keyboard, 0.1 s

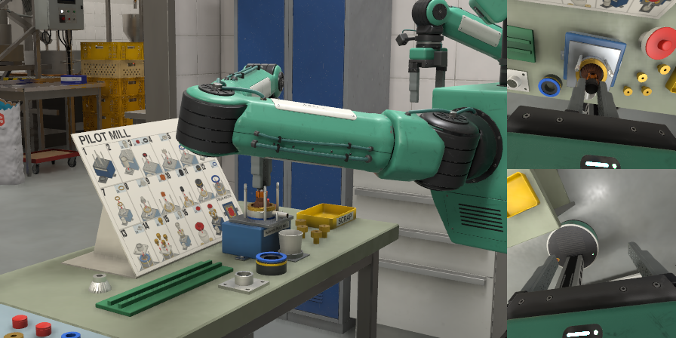R 440 136 1860, 0 100 0, 69 0 72, 110. L 17 288 1509, 0 100 0, 56 0 83, 19. Camera 440, 0 17 99, 100 0 0

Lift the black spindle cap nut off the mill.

L> r1 q12 x19
